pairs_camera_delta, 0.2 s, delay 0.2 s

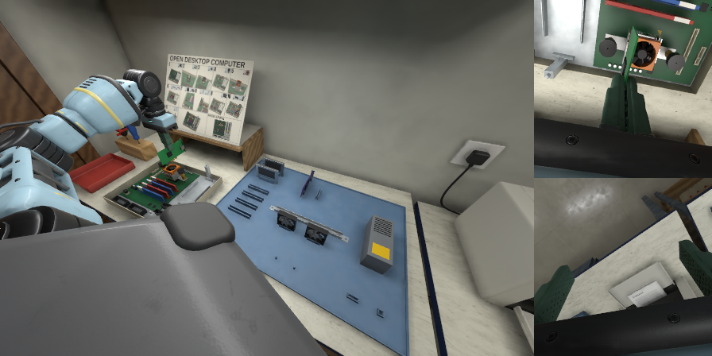R 402 233 -100, 0 75 66, -66 -50 56, 110. L -356 -113 648, 0 76 65, -90 -28 34, 0. Base. Head 49 41. Camera 509, 0 -75 -66

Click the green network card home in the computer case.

R: position x=+0 y=+0 z=+0 | L: position x=-94 y=-14 z=+32 rotation rx=+0.2 ry=-1.0 rz=-0.1 grip=-1 | base forward=+0 left=+0 turn_left=+0.0 | head pan=-0.1 tilt=+0.0
